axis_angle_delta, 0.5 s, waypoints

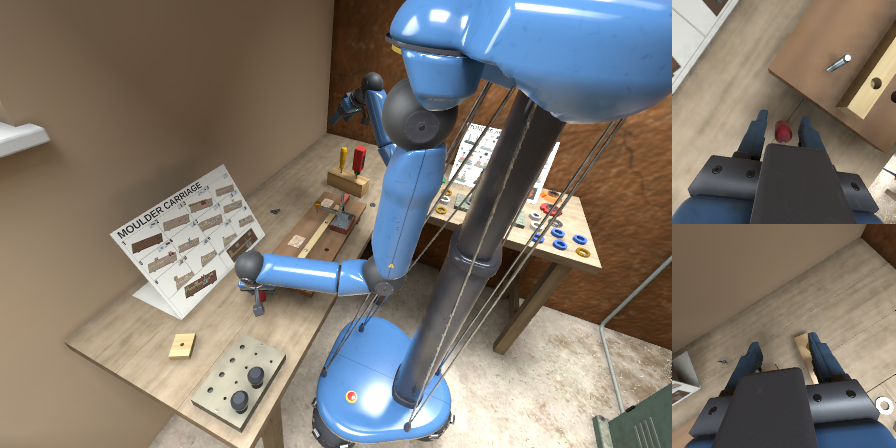R 466 -451 345, 59 -26 -76, -41 -91 0, 66. L 415 214 38, 18 -38 -91, -90 -43 0, 45. Base. Camera 18 721 814, 26 -73 -63, -92 -39 8

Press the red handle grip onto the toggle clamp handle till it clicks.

right position: 0.0 0.0 0.0
left position: 0.1 -0.1 -0.3; rotation: 0.98 -0.19 0.05 0.5; gripper: 0.5
base: 0.0 0.0 0.0
